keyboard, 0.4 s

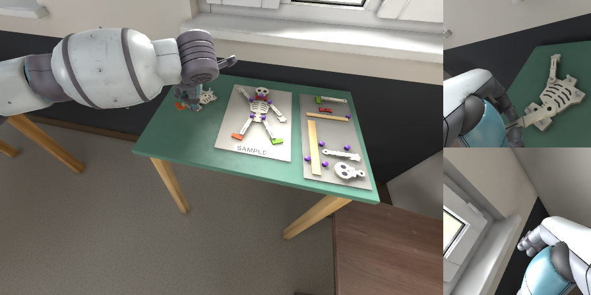R 540 155 374, -27 48 83, 94 32 12, 119, tips 21 -14 152, 30 130 154, 6 130 154. L -112 424 485, -2 100 1, 62 3 -78, 0, tips 25 -44 132, 27 -73 134, 9 -56 79. Base. Camera 474, 0 81 59, 100 0 0

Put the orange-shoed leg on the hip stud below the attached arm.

L> a45 f23 w8 q7
